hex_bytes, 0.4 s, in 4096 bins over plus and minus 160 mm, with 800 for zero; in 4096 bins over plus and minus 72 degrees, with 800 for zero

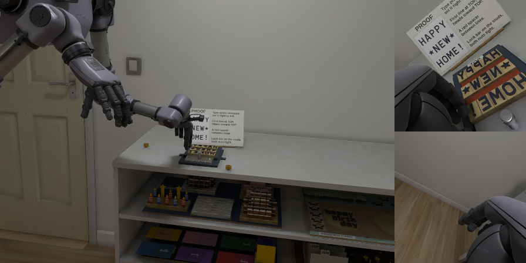R -204 213 893, 0 100 0, 90 0 -43, 96, tips 15 -12 123, 26 105 124, 5 106 125, -16 106 122, -40 102 103. L -24 490 1586, 2 100 4, -10 4 -99, 15, tips 15 -32 124, 22 -63 125, 5 -61 125, -12 -42 57, -28 -39 52. Base. Camera 558, 1 26 97, 100 -4 0

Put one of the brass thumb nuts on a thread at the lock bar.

80080080080080080000080080080080080080080080080080080080080080080037D5848027ED7F3755A3D7FF86F80880F79480280078B80080380C84380080B836800800800
